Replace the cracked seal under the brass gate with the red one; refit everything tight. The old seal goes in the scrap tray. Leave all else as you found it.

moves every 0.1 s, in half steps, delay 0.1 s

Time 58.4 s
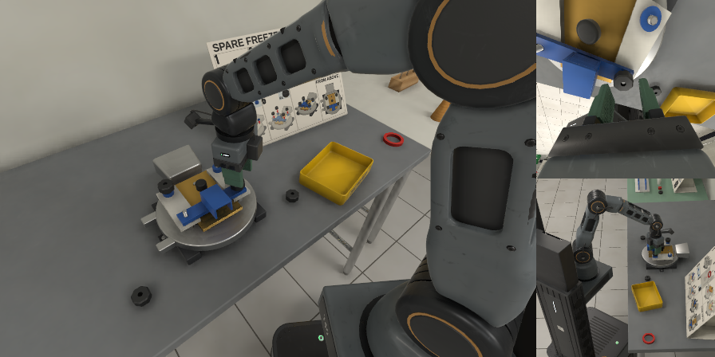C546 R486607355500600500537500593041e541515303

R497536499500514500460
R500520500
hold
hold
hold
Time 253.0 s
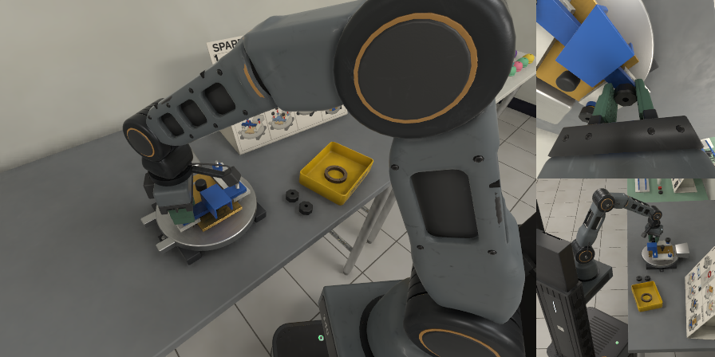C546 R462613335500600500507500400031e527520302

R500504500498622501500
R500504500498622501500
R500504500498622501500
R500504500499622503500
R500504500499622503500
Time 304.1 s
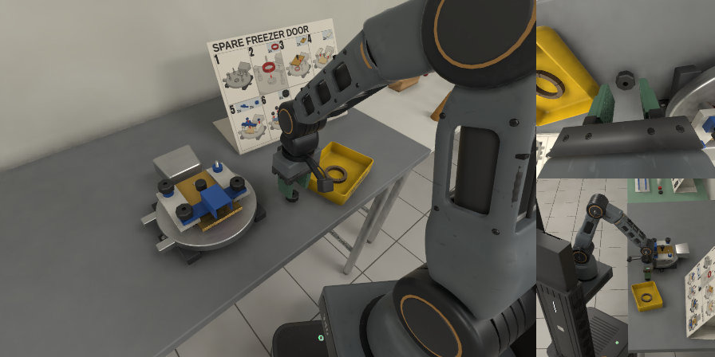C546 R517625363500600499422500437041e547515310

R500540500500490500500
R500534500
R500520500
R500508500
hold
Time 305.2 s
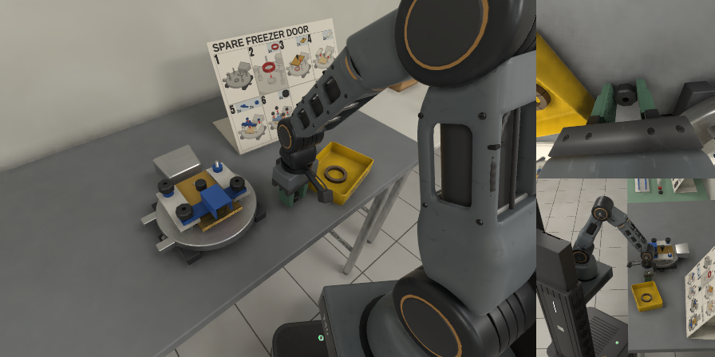C546 R518633363500600499427500432032e544518315

hold
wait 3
R494480502500478500500
R486462502502454499500
R474452504502428499500
R462452505500408500500
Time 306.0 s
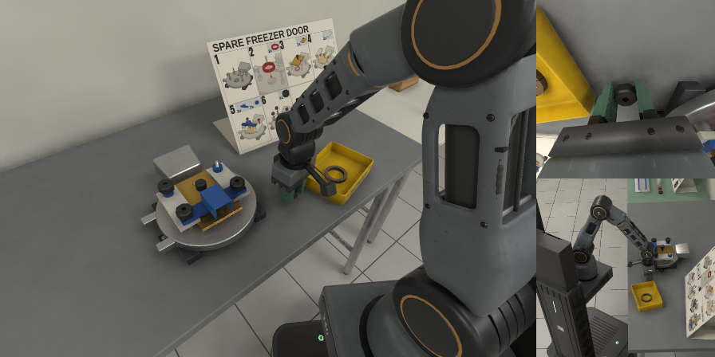C546 R516629364500600500439500421031e545517313

R452454508500400500500
R449458510500400500500
R446460508500398500500
R444462509500398500500
R442464509500396500500
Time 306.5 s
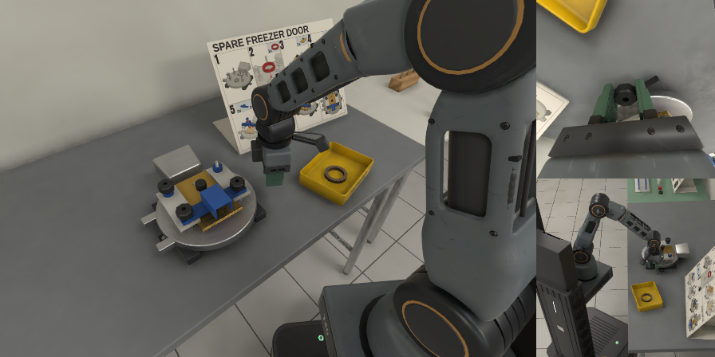C546 R504617366500600500525500403031e543516310

R443466511500398500500
R443468511500398500500
R440470510502398499500
R438474511502400499500
R438478511500398500500
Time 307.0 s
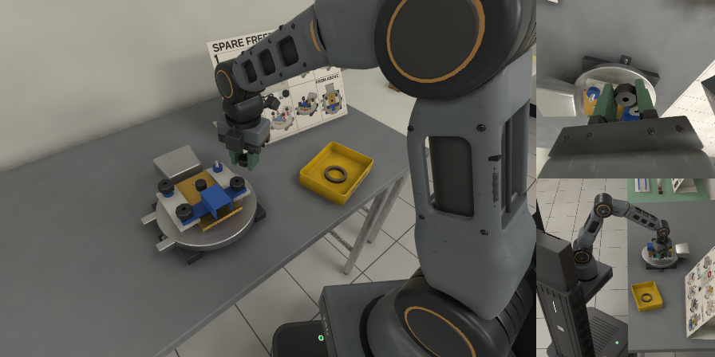C546 R488608368500600500594500465031e537519311

R438486511500400500500
R442498509500406500500
R463512507500432500500
R485522505501462502500
R496516501501484502500
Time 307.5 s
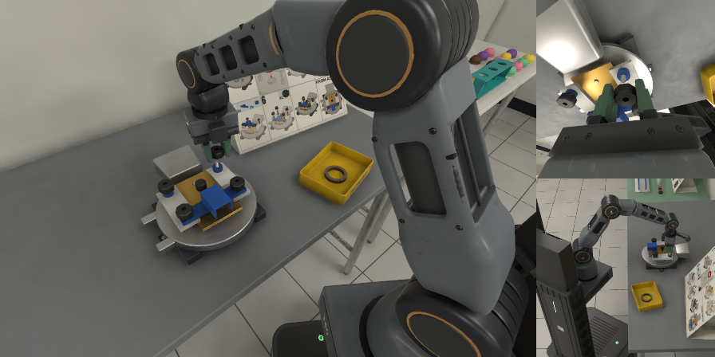C546 R474606371501600500590499544031e529524316

hold
hold
hold
R500508500
R500514500
R502510499
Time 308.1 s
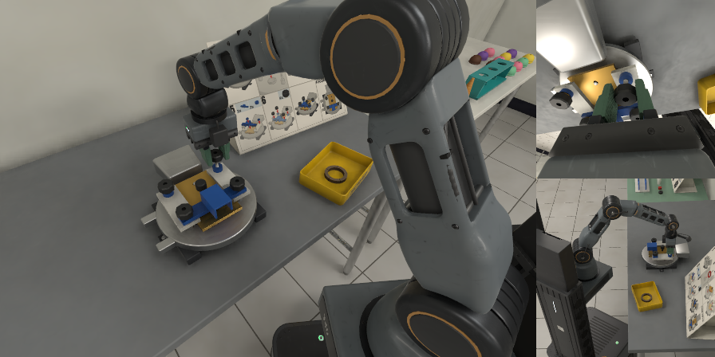C546 R472609371500600500585500553031e528525316

hold
R500500500
hold
R500502500
R500510500
R500518500
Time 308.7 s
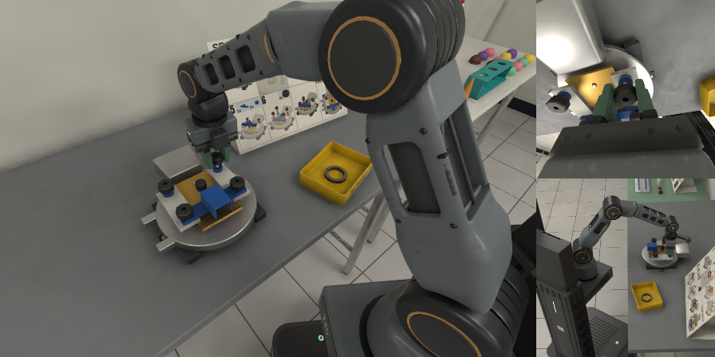C546 R473610371500600500585500553031e528525317

R498514501
hold
R500502500
hold
R500502500500508500500
R500502500500550500500
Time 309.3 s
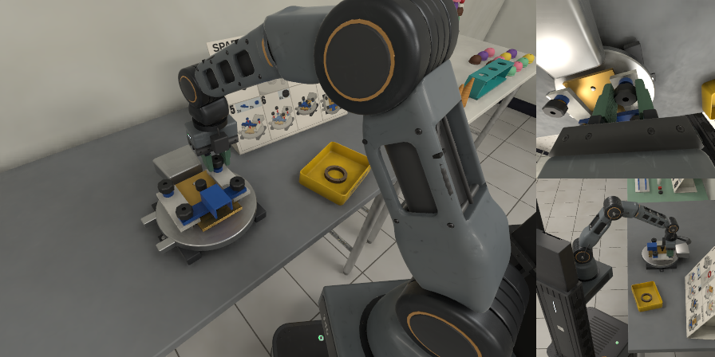C546 R472613371500600500585500553031e527526317

R500502500500596500500
R500502500500618500500
R500502500500620500500
R500502500498620501500
R500502500498620501500
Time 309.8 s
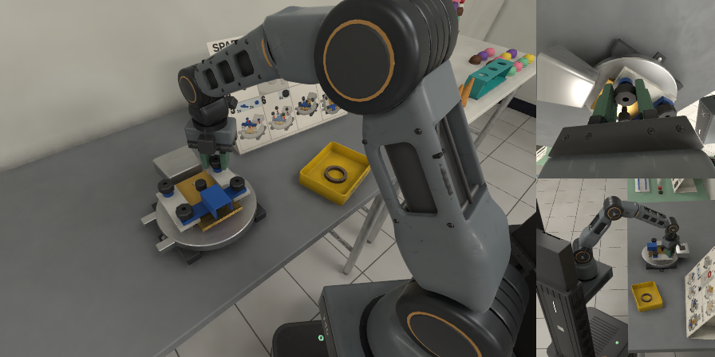C546 R473613371501600500597499476031e527526317

R500502500500620500500
R500502500501622502500
R500502500499622503500
R500502500499622503500
R500502500501620502500
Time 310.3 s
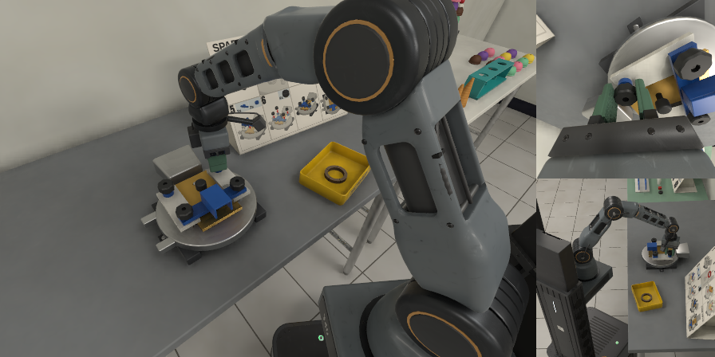C546 R473613371501600499520499402031e527526317

R500502500500622500500
R500502500500622500500
R500502500501620502500
R500502500499620503500
R500502500499622503500
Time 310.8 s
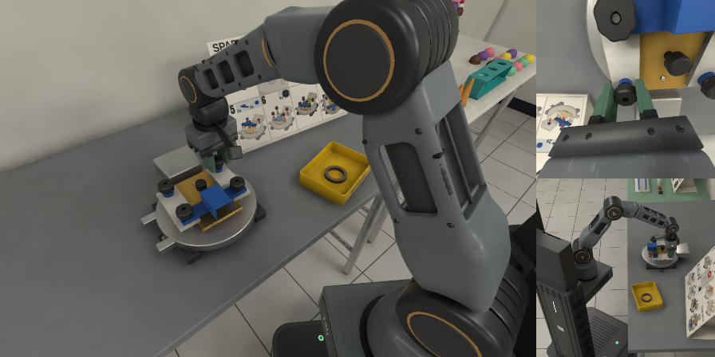C546 R473613371500600500428500430031e527526317

R500502500499622503500
R500502500499622503500
R500502500499620503500
R500502500499620503500
R500502500501620502500
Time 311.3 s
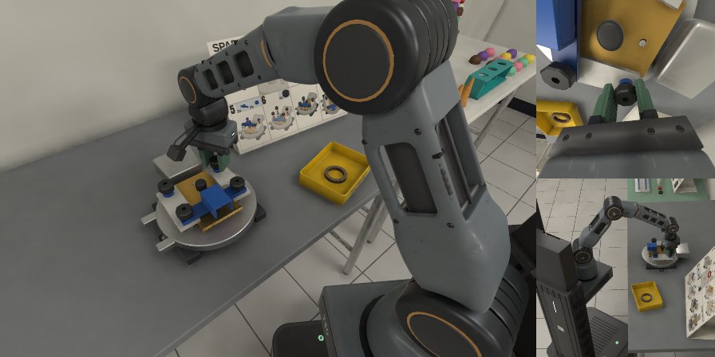C546 R473613371501600500411501545031e527526317

R500502500501612502500
R500502500501572502500
hold
hold
hold
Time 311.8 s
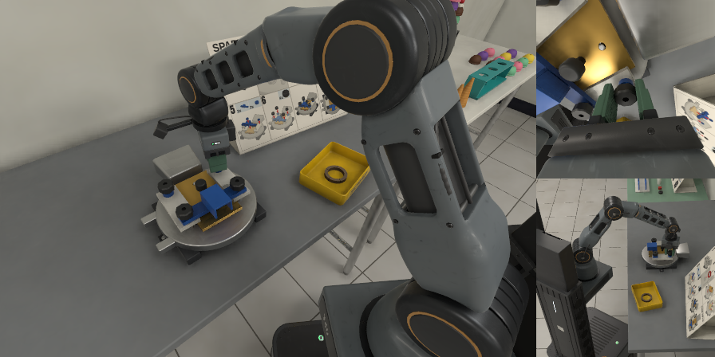C546 R472613371501600500467501594031e527526318

R500502500501500502514
R500502500501500502509
hold
hold
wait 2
R500500500500474500500
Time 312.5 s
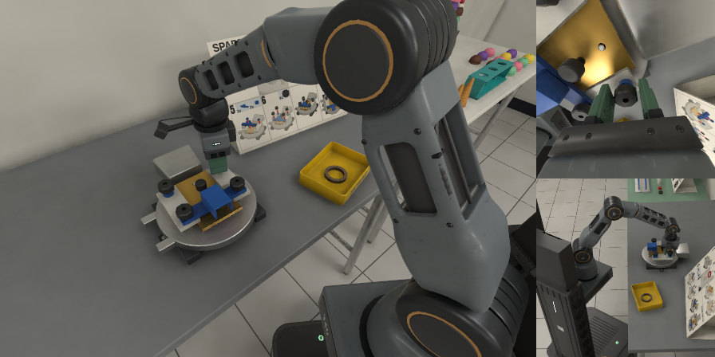C546 R473613371500600500467500594040e527526317

R500500500500426500500
R500498500502394499500
R500498500502382499500
R500500500500380500500
R500500500499382498500
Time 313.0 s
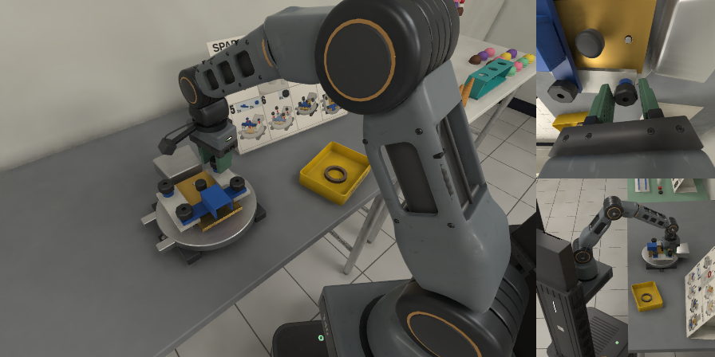C546 R472613371500600500414500551040e527525317

R500500500501380497500
R500500500502382499500
R500500500500380500500
R500500500500380500500
R500500500500382500500
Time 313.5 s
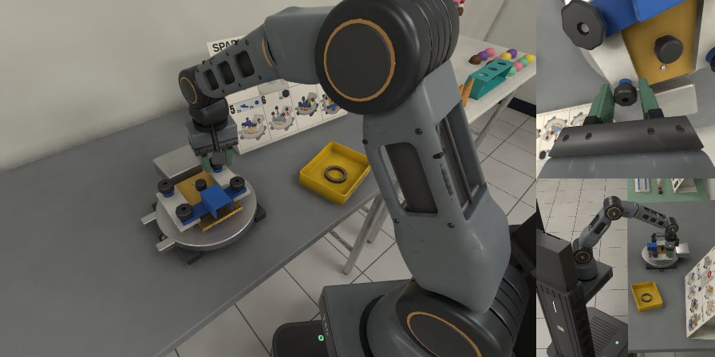C546 R473613371500600500416500445040e527525317

R500498500501382497500
R500498500501382497500
R500500500500380500500
R500500500500380500500
R500500500502380499500
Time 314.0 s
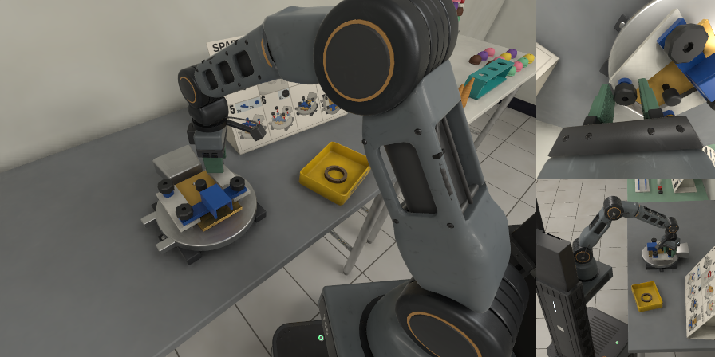C546 R472613371500600500512500401040e527526317

R500500500502380499500
R500500500500382500500
R500500500500380500500
R500500500502380499500
R502498499502392499500
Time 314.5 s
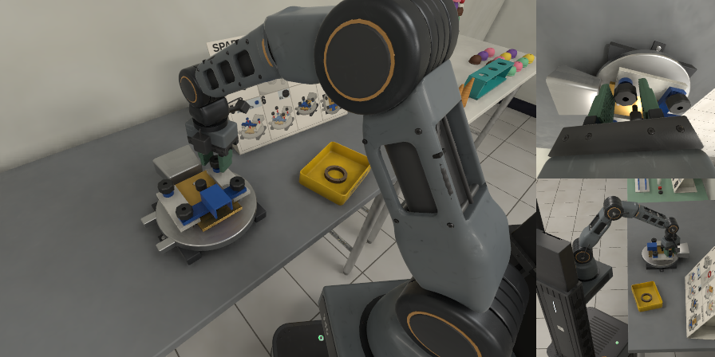C546 R472613371500600500594500467040e527526317

R500498500499416498500
R500500500499444498461
R500502500500474500500
hold
hold
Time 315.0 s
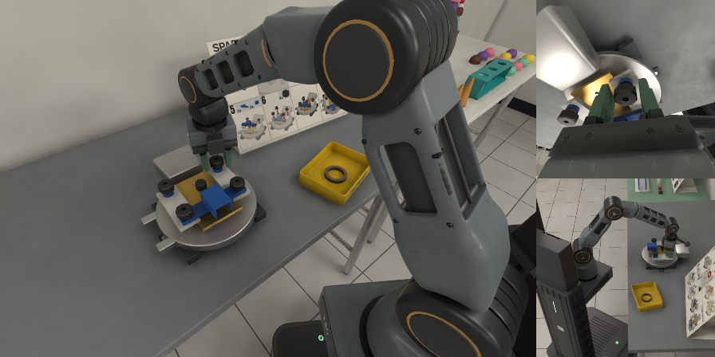C546 R473613371501600500595499533040e527526317

hold
hold
R500500500500528500500
R500500500500576500500
R500500500500608500500
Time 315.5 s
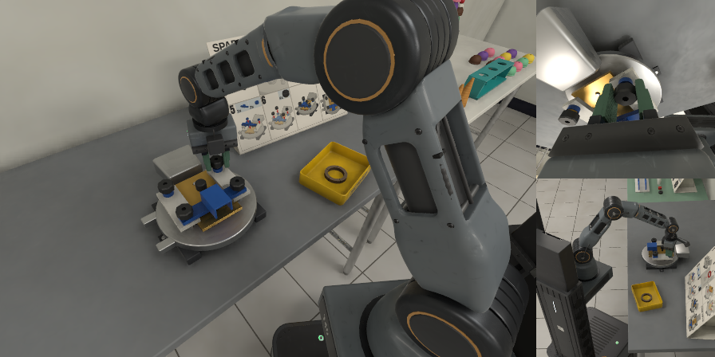C546 R473613371500600500597500525031e527526317

R500500500500618500500
R500500500500618500500
R501500502501620502500
R501500502499622503500
R502500499499622503500
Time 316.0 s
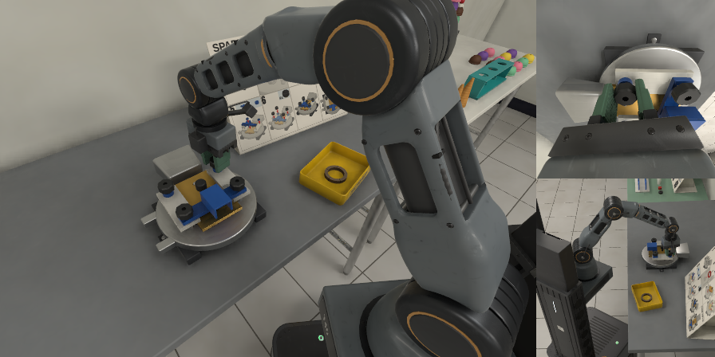C546 R472613371501600500569499428031e527526317

R502500499501620502500
R502500499500618500500
R502500499500620500500
R502500499500620500500
R502500499501620502500
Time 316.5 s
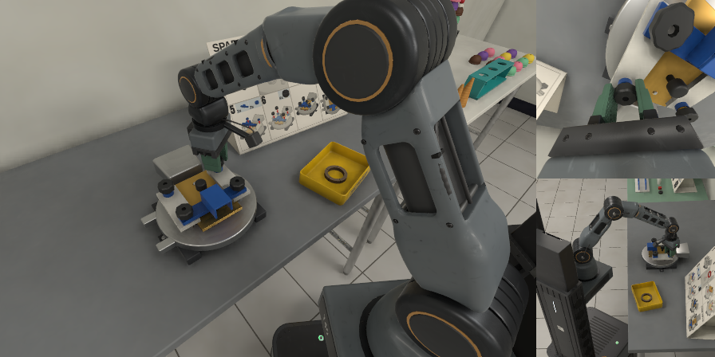C546 R472613371500600500464500407031e527526317

R502500499501620502500
R502500499498620501500
R502500499498620501500
R502500499499620503500
R499500498499620503500
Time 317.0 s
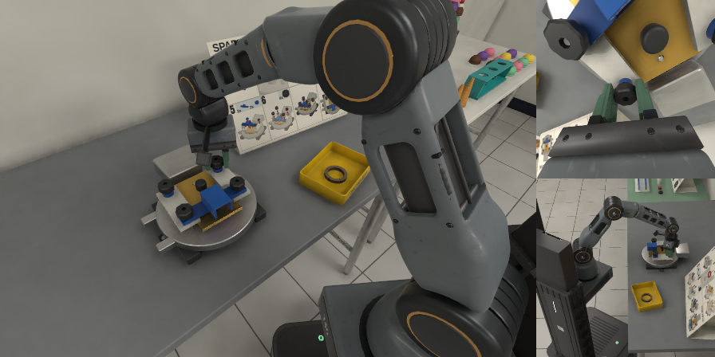C546 R473613371501600500400501491031e527526317

R499500498499620503500
R499500498499620503500
R500500500501620502500
R500500500501622502500
R500500500501594502500
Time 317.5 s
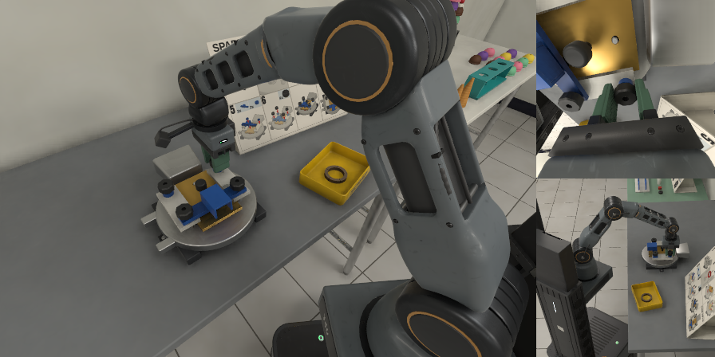C546 R473613371501600500449501586031e527526318

R500500500501546502500
R500500500501512502500
hold
hold
R500500500501500502514
R500500500501500502509
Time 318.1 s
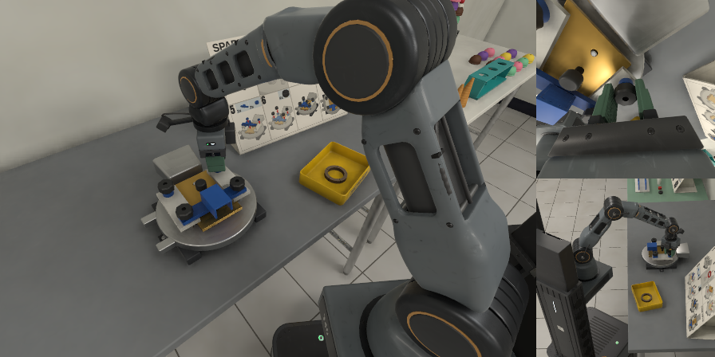C546 R473613371501600499489501599031e527526318

hold
hold
hold
hold
R500500500500474500500
R500500500502426499500
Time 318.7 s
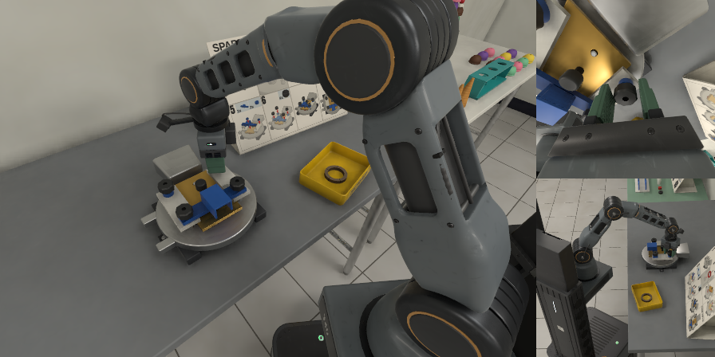C546 R473613371500600500489500599040e527526317

R500500500502392499500
R499498498500382500500
R500500500499380498500
R500500500501380497500
R500500500500382500500
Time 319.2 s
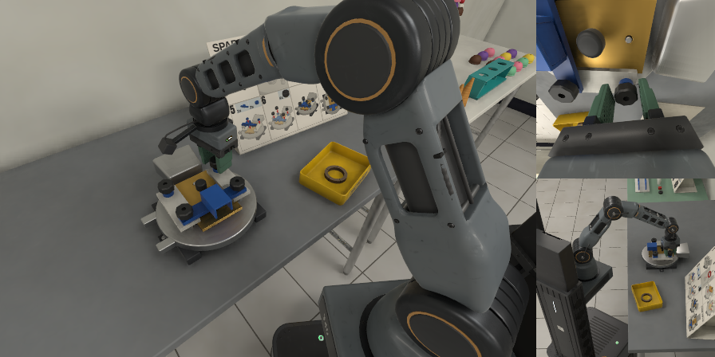C546 R473613371500600500415500552040e527526317

R500500500500382500500
R501500502500380500500
R498500501500382500500
R500500500502380499500
R500500500502382499500
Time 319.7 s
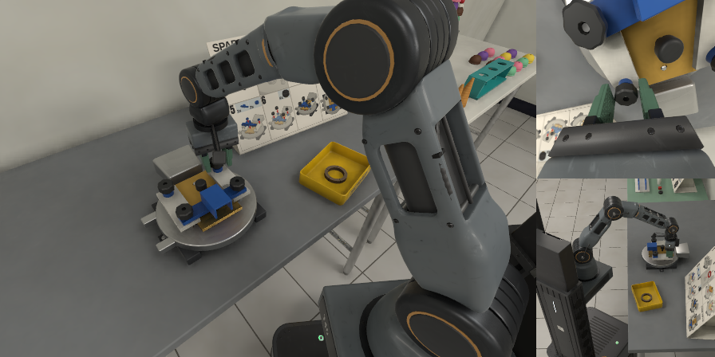C546 R473613371500600499416500446040e527526318

R500500500500380500500
R500500500499380498500
R500500500502380499500
R499500498502380499500
R500498500500382500500
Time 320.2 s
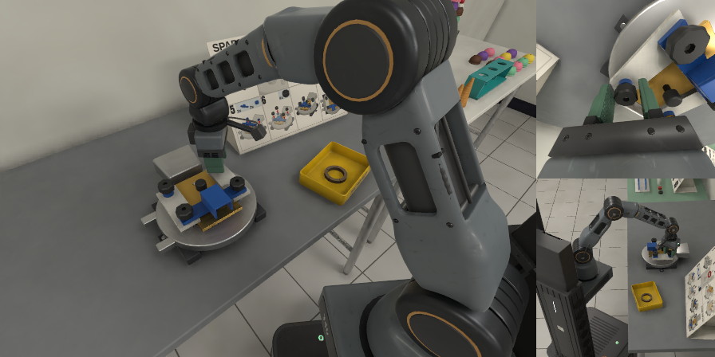C546 R473613371500600500501500400040e527526317

R500500500500380500500
R500500500502380499500
R500500500502382499500
R500500500500392500500
R500500500500416500500
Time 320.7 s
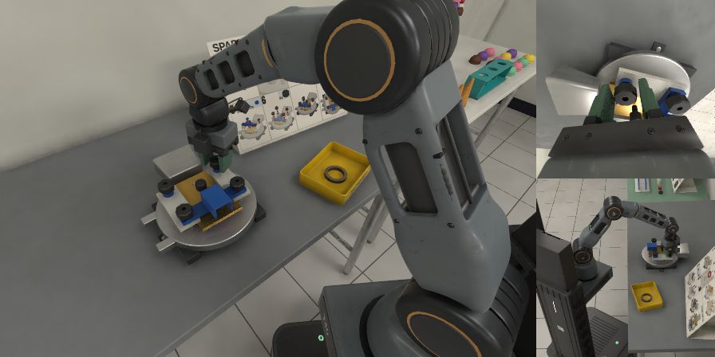C546 R473613371500600500594500467040e527526317

R500500500500444500461
R500500500500474500500
hold
hold
hold
